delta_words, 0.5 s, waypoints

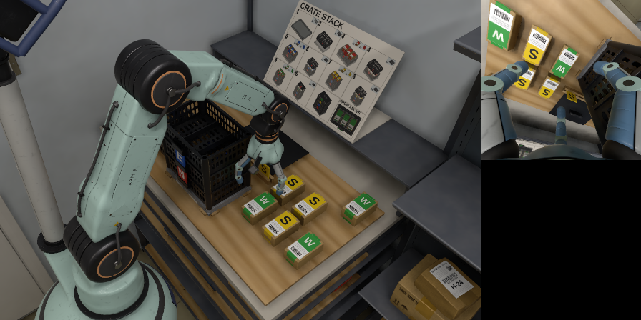R 60 897 815, -1 100 1, -63 -1 78, 112, tips 0 -64 147, 55 32 147, -55 33 147. Base. Camera 1091, 0 71 70, 100 0 0

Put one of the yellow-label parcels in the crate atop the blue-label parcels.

R right 47 down 112 near 43 tipaway 0 close 1t500500500i500500500m500500500 B500500500
